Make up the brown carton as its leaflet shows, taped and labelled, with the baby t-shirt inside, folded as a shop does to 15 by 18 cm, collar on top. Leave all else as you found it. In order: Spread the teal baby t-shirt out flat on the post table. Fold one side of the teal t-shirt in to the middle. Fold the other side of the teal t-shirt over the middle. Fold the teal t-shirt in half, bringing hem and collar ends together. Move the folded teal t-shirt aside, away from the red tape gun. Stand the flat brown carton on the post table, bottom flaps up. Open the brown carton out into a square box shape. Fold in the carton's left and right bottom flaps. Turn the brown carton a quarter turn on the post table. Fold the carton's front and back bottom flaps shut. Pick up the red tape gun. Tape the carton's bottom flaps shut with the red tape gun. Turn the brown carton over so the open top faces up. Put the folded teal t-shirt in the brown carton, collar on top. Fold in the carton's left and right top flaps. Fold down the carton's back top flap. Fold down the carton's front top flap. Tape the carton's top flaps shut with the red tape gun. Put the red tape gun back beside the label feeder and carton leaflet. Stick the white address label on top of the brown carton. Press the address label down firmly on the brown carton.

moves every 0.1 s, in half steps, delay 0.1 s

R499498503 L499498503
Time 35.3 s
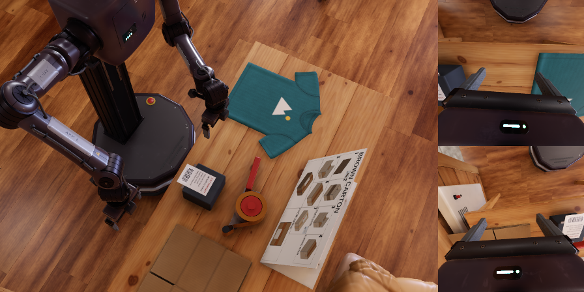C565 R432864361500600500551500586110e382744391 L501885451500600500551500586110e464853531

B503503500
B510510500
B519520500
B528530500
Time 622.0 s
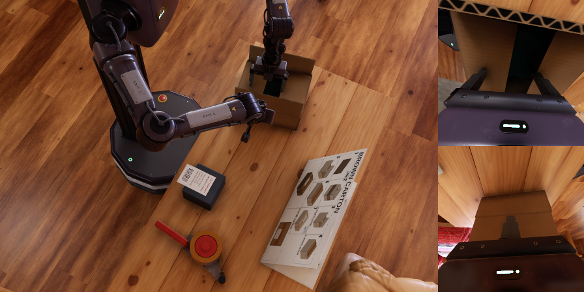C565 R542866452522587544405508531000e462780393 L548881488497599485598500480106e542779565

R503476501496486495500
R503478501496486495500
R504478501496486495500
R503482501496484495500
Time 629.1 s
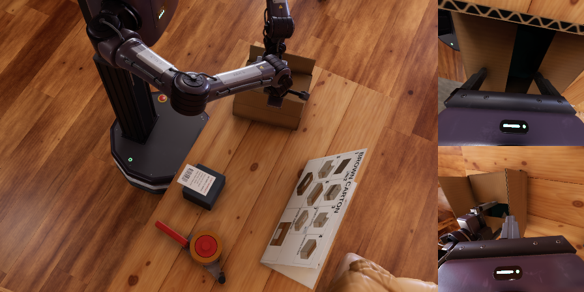C565 R554856463509594533476534409000e485762410 L549880488497599485598500480106e542779565

R498510507
R499512509
R500512511
R500512511
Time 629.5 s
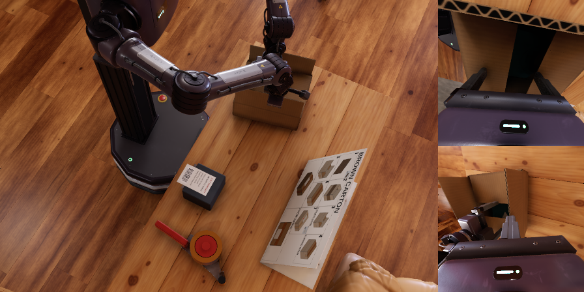C565 R555856465509594533475534409000e486762411 L549880488497599485598500480106e542779565

R500514511
R500512511
R498512507
hold
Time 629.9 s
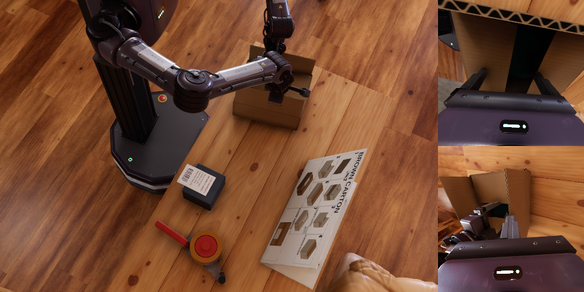C565 R555856467509594533475534409000e487762412 L549880488497599485598500480106e542779565

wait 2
L501504502
L503504501500502500500
L507504502497504499500
L511504502497504499500
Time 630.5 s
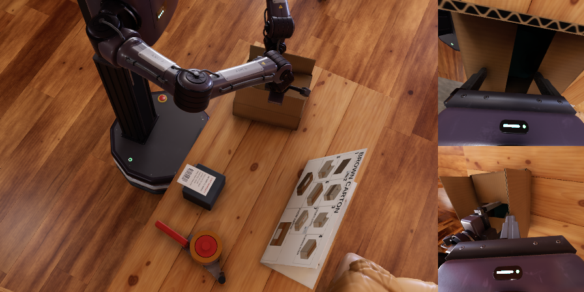C565 R555857467509594533475534409000e487762412 L549880488496599485598501479106e542779564

L517504505499504498500
L518502502499506498500
L514504504497504499500
L513504506497504499500
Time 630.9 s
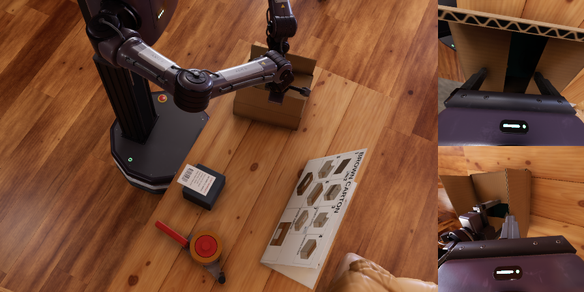C565 R556856467509594533475534409000e487762412 L552880488495599484597501475106e542779565

L510504511
L508504512
L507504514
L506504517
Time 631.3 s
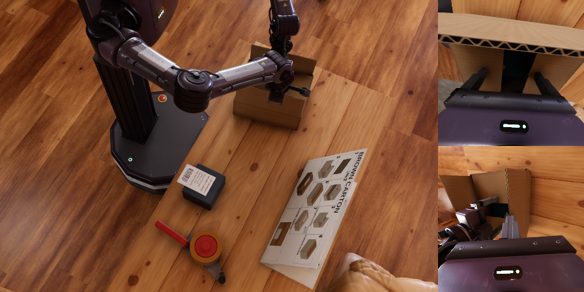C565 R556856467509594533475534409000e487762412 L554880489495598483597500474106e542779566

L505504521
L503506522
L503506522
L504506524
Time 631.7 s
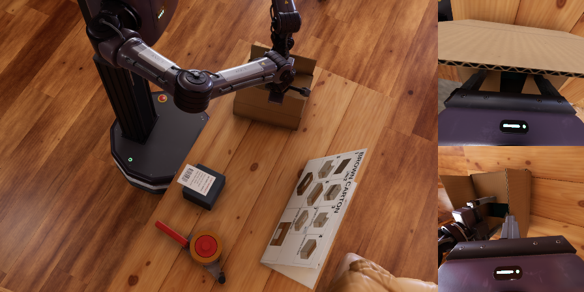C565 R556856467509594533475534409000e487762412 L555880492495598482597500474106e542778569

L504506524502500499500
L504504524
L503504522
L502506518
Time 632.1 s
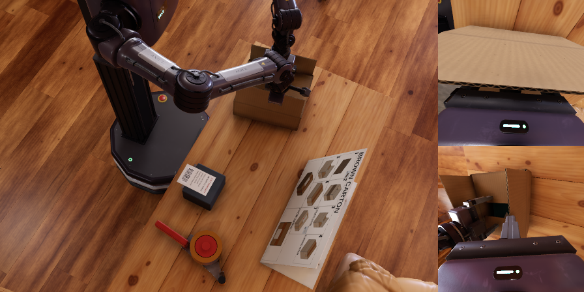C565 R556856467509594533475534409000e487762412 L556880495496598482597500474106e542778571

L501506515
L498506513
hold
hold
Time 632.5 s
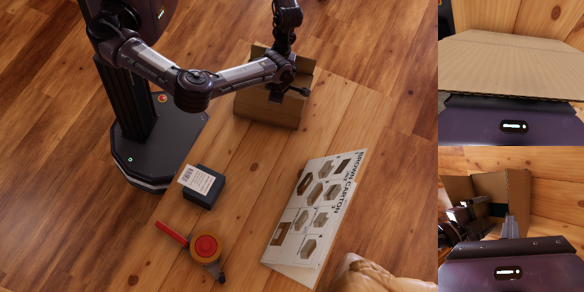C565 R556856467509594533475534409000e487762412 L557880497496598482597500474106e542778573

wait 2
R495512504501500502500
R496514508
R498514511503500501500
R498514513
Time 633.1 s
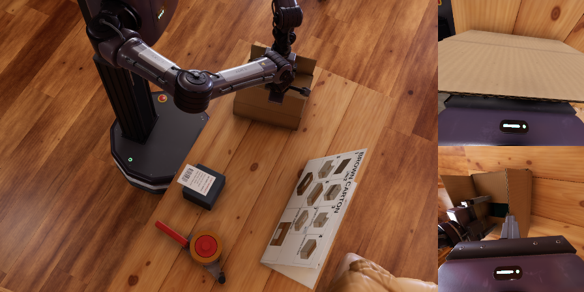C565 R556857468510594534475535410000e487763412 L557880497496598482597499474106e542778573

R498514513503500501500
R498516513503498501500
R498516513503498501500
R498516513503500501500
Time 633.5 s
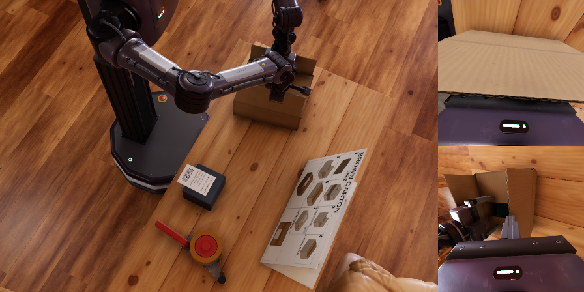C565 R557857470510593536476538410000e487764412 L557880497496598482597499474106e542778573

R498516511503500501500
R498516511503500501500
R497516510503500501500
R497518510
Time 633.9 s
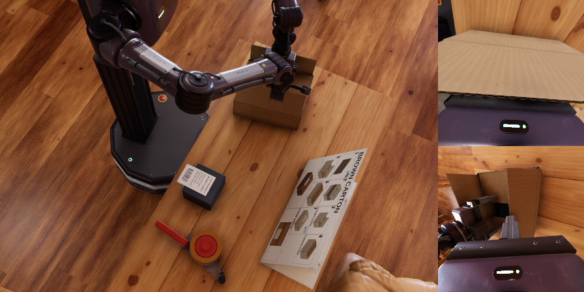C565 R557859473511591539476541412000e488766413 L557880497496598482597499474106e542778573

R496518508503500501500
R496520508
R496520506501500502500
R496520506501500502500
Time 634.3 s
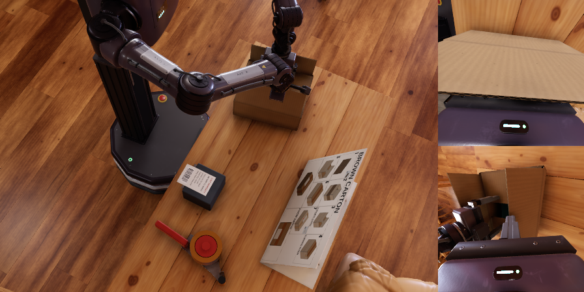C565 R558861475511590541477543413000e488768413 L557880497496598482597499474106e542778573

R495520504503500501500
R494520502
R494520502501502502500 L498504507
R494522500501502502500
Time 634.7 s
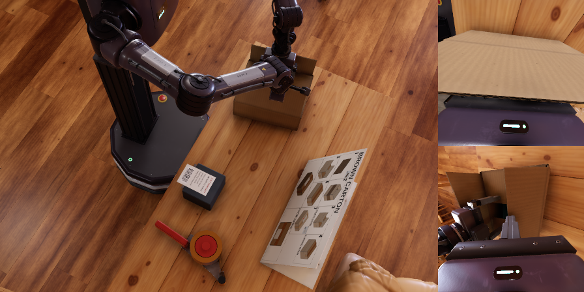C565 R558863476512589544477546414000e488770414 L557880497496598482597500474106e542778573

R495522498
R495520498501500502500
R496518499
R496518499500500500500
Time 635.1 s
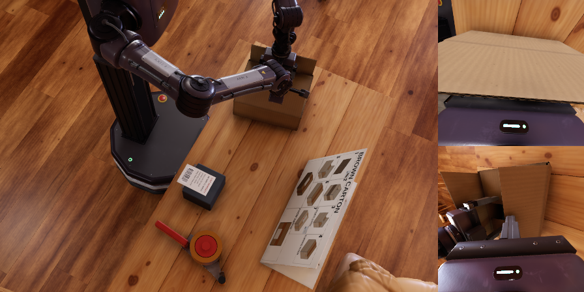C565 R558866476512588545477547415000e488772414 L557880497496598483597500474106e542778573

R498518501500500500500
R497516499500500500500
R497516499502500499500
R496518499
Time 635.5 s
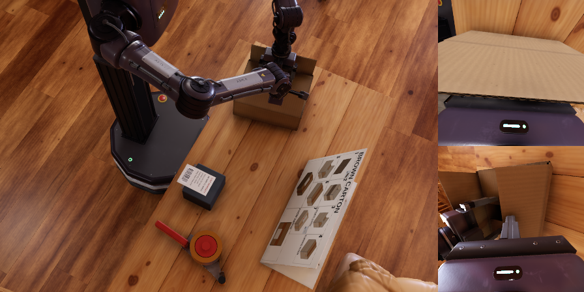C565 R558868477513587547478549416000e487774413 L557880497496598482597500474106e542778573

R496518499
R497516499501500502500
R497518497
R497518497
